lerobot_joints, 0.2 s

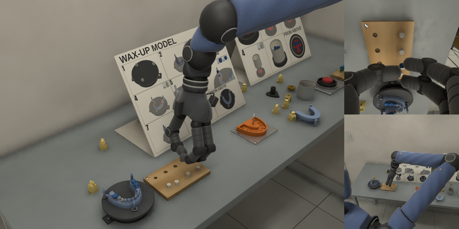R joints 128 29 -113 120 -55 35 -2, 586 1 72, -15 22 -96, -98 -18 11, 1, tips 0 -13 159, 15 12 161, -15 9 159. Torso joints 461. Base. Camera -38 364 658, 75 -39 -54, -47 -88 -1
{"j1.pos": 128.2, "j2.pos": 29.1, "j3.pos": -112.8, "j4.pos": 120.5, "j5.pos": -55.3, "j6.pos": 34.9, "j7.pos": -2.4, "grip.pos": 0, "thumb_x.pos": 0.0, "thumb_y.pos": -12.5, "thumb_z.pos": 158.8, "index_x.pos": 15.2, "index_y.pos": 11.7, "index_z.pos": 160.6, "middle_x.pos": -15.2, "middle_y.pos": 9.4, "middle_z.pos": 159.5, "t1.pos": 461.5, "forward.pos": 0.0, "left.pos": 0.0, "turn_left.pos": 0.0}

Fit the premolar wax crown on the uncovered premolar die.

{"j1.pos": 128.5, "j2.pos": 24.9, "j3.pos": -113.4, "j4.pos": 118.1, "j5.pos": -54.9, "j6.pos": 38.3, "j7.pos": -14.4, "grip.pos": 0, "thumb_x.pos": 0.0, "thumb_y.pos": -11.1, "thumb_z.pos": 157.5, "index_x.pos": 15.2, "index_y.pos": 9.3, "index_z.pos": 160.1, "middle_x.pos": -15.2, "middle_y.pos": 9.5, "middle_z.pos": 159.4, "t1.pos": 461.6, "forward.pos": 0.0, "left.pos": 0.0, "turn_left.pos": 0.0}
